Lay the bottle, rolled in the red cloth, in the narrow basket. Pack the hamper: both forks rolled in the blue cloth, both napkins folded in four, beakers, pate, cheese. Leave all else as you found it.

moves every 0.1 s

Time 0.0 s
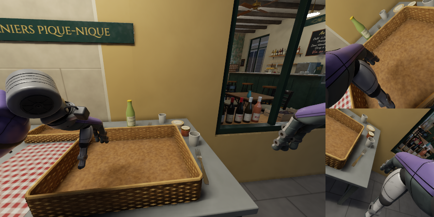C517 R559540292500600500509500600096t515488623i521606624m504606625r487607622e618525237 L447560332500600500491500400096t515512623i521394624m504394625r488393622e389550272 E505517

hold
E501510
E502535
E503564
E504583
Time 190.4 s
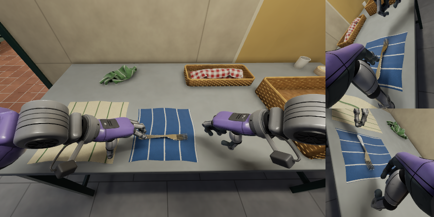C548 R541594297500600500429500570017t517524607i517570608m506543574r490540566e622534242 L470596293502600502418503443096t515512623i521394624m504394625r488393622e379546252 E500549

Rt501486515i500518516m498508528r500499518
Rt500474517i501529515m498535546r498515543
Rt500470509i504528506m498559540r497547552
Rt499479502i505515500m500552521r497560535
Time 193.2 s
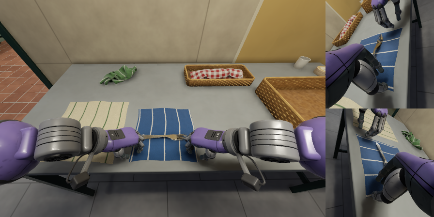C548 R526605290498600502419497558026t515527624i521567626m504567625r488568622e617541254 L472605291502600502418503443026t515474624i521433625m504432625r488432621e380551252 E500549

hold
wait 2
R500500500
hold
R500503500 L500503500
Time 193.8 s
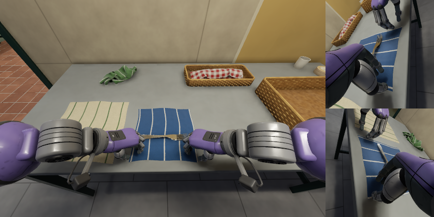C548 R525606290497600502418497558026t515527624i521567626m504567625r488568622e617542254 L472606290502600502418503443026t515474624i521433625m504432625r488432621e380552252 E500549

R500508499 L500508500
R499511499 L500511499
R499512498 L500511499
R500509499 L500510499e500501501
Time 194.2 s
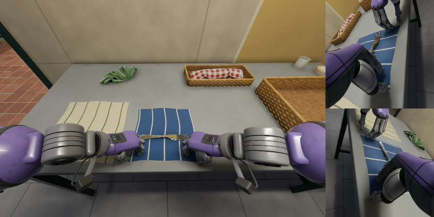C548 R525610289497600502418497558026t515526624i521567626m504567625r488568622e616544255 L472610290502600502418503443026t515474624i521433625m504432625r488432621e381553251 E500549

R500507499 L500507500
R500506500 L500506500
R500506500 L500505500
R500504500 L500504500
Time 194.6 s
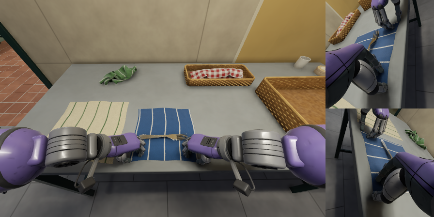C548 R525612289497600502418497558026t515526624i521567626m504567625r488568622e616545255 L472612290502600502418503444026t515474624i521433625m504432625r488432621e381553252 E500549

hold
hold
Rt500501500i500498500r500497500 Li500501500r500503500
Rt501506499i500496499m500499500r500493500 Lt501493499i500505499m500502499r500507500
Rt501512497i500492498m500497499 Lt501484496i499509497m500505498r500506500
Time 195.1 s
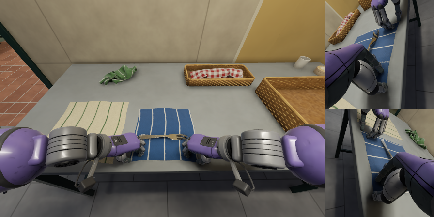C548 R525612289498600501418497558024t515527624i521565625m504567625r488565622e616545255 L472612290502600502418503444024t515473624i521435625m504433625r488435622e381553252 E500549

R500503501t502518495i500491497m500495498 Lt502476493i499512496m500507498
Rt502518494i500491497m500495498 Lt502483494r500502500
Rt502518493i500490496m500494498r500499500 Lt502485494i500509498m500506499r500502500
Rt501510496i500493498r500498500 Lt501492497i500507498r500503500
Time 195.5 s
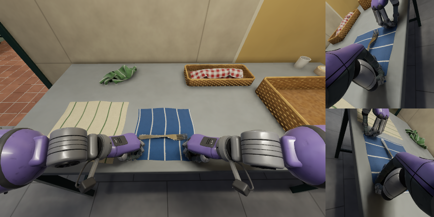C548 R525613289497600502418497558000t517544619i521556623m504562623r488561622e616545255 L472613290502600502418503444000t516453619i520444622m504439623r488439621e381554251 E500549

Rt501506498m500497500 Lt501497500i500505499r500503500
Rt501506498i499493498m500498500r500497500 Lt501499500r500504500
Rm500498501r500497500 Lt501501501i500504500m500500501
Ri499493498m500498500r500497500 Lt501499500i500504499m500501501
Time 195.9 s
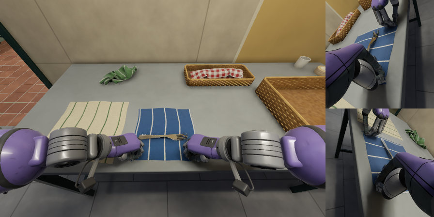C548 R525613289497600502418497558000t515548618i520555623m504558623r488558622e616545255 L472613290502600502418503444000t516454620i521444624m504443623r488444622e381554251 E500549

Rt502506498m500498500 Lt501498500i500505499r500502500
Rt503513494i500488495m500496498r500498500 Lt502489496i499510497m500504499
Rt503515494i500487495m500496499r500498500 Lt502488495m500504499r500502500
Rt505521488i499482492m500493498 Lt503480490i499515494m500506498r500502500
Rt505521488i498481492r500498500 Lt503480490i499516493m500506498r500502500
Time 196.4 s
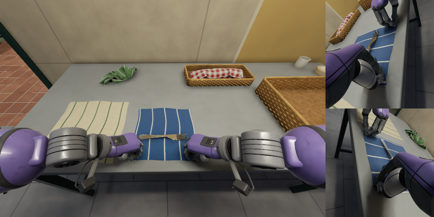C548 R525612289497600502418497558000t515551618i522554624m504554622r488554622e616545255 L472612290503600502418503444000t515452620i520445624m504447623r488446622e381554251 E500549

Rt506523485i497479490m501493497r500498500 Lt505473484i499521490m501508497r500502500
Rt506523485i496479490m501492497r500498500 Lt506473483i500523489m501508496r500502500
Rt500486507i498504502m500504503 Lt506473483m501508496
Rt500490507i499499502m500500503r500495500 Li499524488m500509496r500502500
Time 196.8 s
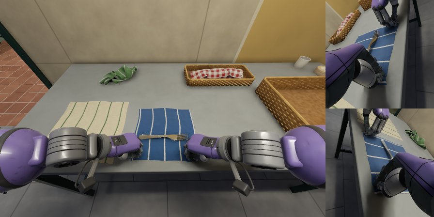C548 R525612289497600502418497558000t514551619i522553624m504553623r488552622e616545255 L472612290503600502418503444000t514450619i520445625m504448623r488449622e381554251 E500549

Rt501493505i499498501m500498502r500495500 L500502500t501511505i501499501m500497502r500501500
Rt502498502i500495499m500495500 Lt501507505i501503501m500501502r500504500
R501503500500500499500t502503501i500494499m500494500 Lt501505504i500504500m501502501
R501503500m500494500 Lt501500502i500505500m500504501
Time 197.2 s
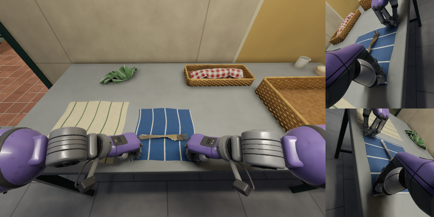C548 R525612289497600502418497557000t514544625i522552626m504551626r488547622e616545255 L472612290503600502418503444000t514457624i521447626m504448625r488452622e381554252 E500549

Rt503513494i498491496m500495497 Lt501496500i500506498m500505500
Rt505532485i497479491m501488494 Lt501493498m500502499
Rt508546472i496472485m502484491 Lt503478490i498515494m501507496
Rt508543474 Lt506464479i497523488m501511493
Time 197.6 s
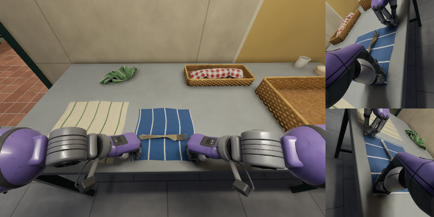C548 R524612289498600502418497557000t513548624i521550626m504550626r488547622e616545255 L472612290503600502418503444000t514454624i521448626m504450625r488453622e381554252 E500549

Lt507460474i497528485m501513492
Ri496474485
Ri496474485 Lt507463476
Rm503485492 Li497526486
hold
R500500500500500500500 L500500500500500500500
hold
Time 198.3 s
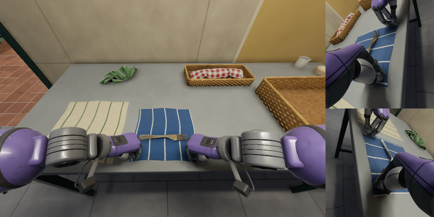C548 R524612289498600502418497557000t513551623i522548625m503549626r488547622e616545255 L472612290503600502418503444000t513450622i522449626m504450625r488453622e381554251 E500549

hold
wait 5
R500497500 L500497500
R500494501500501500500t508538476i496476486 L500493501500499500500t508465477
R499494502500505500500t506523487i498487494m502494496r499507501 L502494502500495500500t505479487i498514493m500504496r499493501
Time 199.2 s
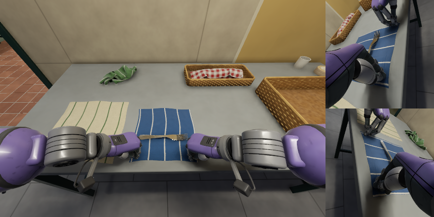C548 R524611289498600502418497558000t513551623i522548625m503549626r488547622e616545255 L472611290503600502418503443000t513450622i522449626m504450625r488453622e381553251 E500549

R497498503500509500500t503492500i500509500m500512499r499517501 L503498503500490500500t502509500i500493499m500492499r499482501
R496500504500510500500t502472502i502523502m500525501r499529501 L504500504500487500500t502529502i501478501m499478502r499474501
R497500505500511500500t503468502i502526501m499519500r500520500 L504500504500487500500t501531503i501480501m499476502r500482500
R497500505499511500500t502473501m501516500r501509499 L504499504500488500500t500524501i500483500m500483500r501490499
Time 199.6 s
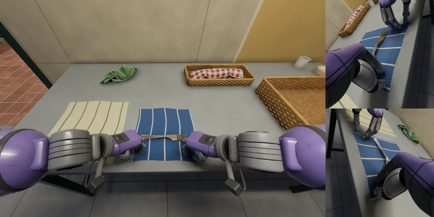C548 R523610291498600502428497569025t514529625i522568627m503570627r487573623e614548257 L474610292502600502429503430027t515473624i522431627m503431626r487429623e383557253 E500549

R497501504499510500500m501507499r501504499 L503499503500489500500t500510500i499493499m501493499r501494499
R498501503500507500500i499502499m501503499 L502500502500492500500
hold
hold
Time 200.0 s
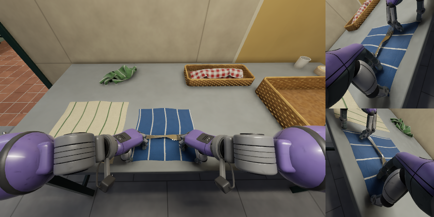C548 R522610292498600502435497576044t514517624i521576625m504576625r488577622e613550259 L475610293502600503437503422044t515483624i521424626m504424625r488423622e385560254 E500549

hold
Rt501500501
L500501500
R500502499 L500502500
R500504499 L500504500
R500505500 L500505500
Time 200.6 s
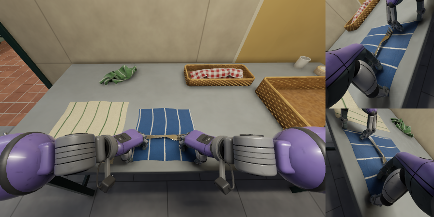C548 R522611292498600502435497576044t515517625i521576625m504576625r488577622e613550258 L475610293502600503437503423044t515483624i521424626m504424625r488423622e385560254 E500549

R500505500 L500506500
R500505500 L500506500
R500506500 L500505499
hold
